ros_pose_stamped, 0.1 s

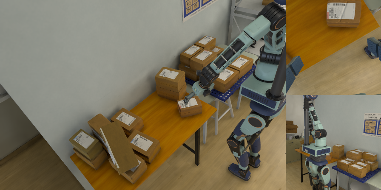R 253 385 1044, 37 -9 -92, -29 -96 -2, 138. Base. Camera -333 1149 2027, 60 -41 -68, -67 -72 -16
pose: {position: {x: 0.2527, y: 0.3846, z: 1.0440}, orientation: {x: 0.970, y: -0.146, z: 0.196, w: 0.019}}
gripper: {position: 0.1377}
base: {forward: 0.0000, left: 0.0000, turn_left: 0.000}

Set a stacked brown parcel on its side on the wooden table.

pose: {position: {x: 0.2527, y: 0.3845, z: 1.0440}, orientation: {x: 0.969, y: -0.146, z: 0.196, w: 0.020}}
base: {forward: 0.0000, left: 0.0253, turn_left: 0.000}
